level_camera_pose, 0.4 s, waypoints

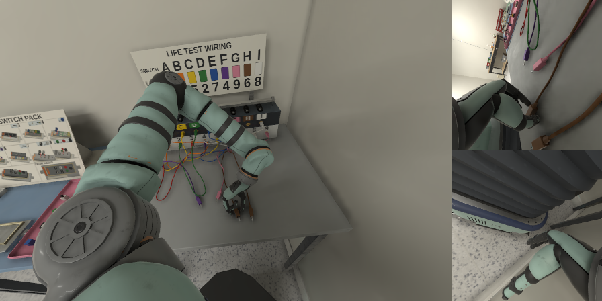R 218 963 -293, 19 88 -44, -23 47 85, 81, tips 13 -10 103, 18 89 104, 3 90 105. L -15 484 224, 11 92 -38, 96 0 29, 12, tips 12 -22 104, 12 -57 105, 5 -36 62. Base. Head 41 37. Camera 1346, -7 68 73, 99 10 0
R555741177519588456477547585081t500500500i500500500m500500500 L496621306511592462596500529012t500500500i500500500m500500500 B500500500 E500500

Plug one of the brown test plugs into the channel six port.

L496621306511592462596500529002t501493500i501507500
